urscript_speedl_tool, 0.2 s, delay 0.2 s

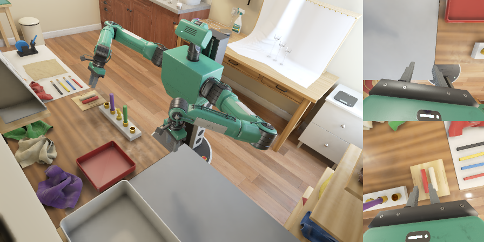R -419 804 1117, -30 91 -29, -67 2 74, 26. L 65 754 662, -1 100 0, -57 0 82, 48. Base. Camera 1727, 10 67 74, 99 -14 0

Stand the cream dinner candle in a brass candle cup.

speedl(in_tool([-0.066, 0.072, 0.043, 0.03, 0.54, -0.08]), a=5) # right
rq_move(194) # right
speedl(in_tool([0.000, 0.002, -0.001, 0.00, 0.00, 0.00]), a=5) # left
rq_move(144) # left
set_base([0.000, 0.000, 0.00])
